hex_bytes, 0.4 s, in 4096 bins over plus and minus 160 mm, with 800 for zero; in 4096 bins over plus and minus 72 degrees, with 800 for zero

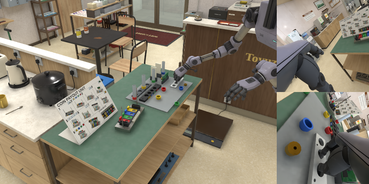R 312 1088 1879, -28 94 21, -76 -8 -65, 1, tips 13 35 124, 21 58 125, 5 44 71, -11 40 63, -27 38 56. L 504 749 1109, -33 94 -5, 90 33 26, 96, tips 15 12 123, 26 -105 124, 5 -106 125, -16 -106 122, -40 -102 103. Base. Camera 1116, -1 53 84, 100 3 0

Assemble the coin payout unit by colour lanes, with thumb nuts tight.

69089A4697FD807812FFF8057F47FE8008008008008017DB7FF8007DB7FF8007EC800800800800800800000800800800800800800800800800800800800800800800800800800
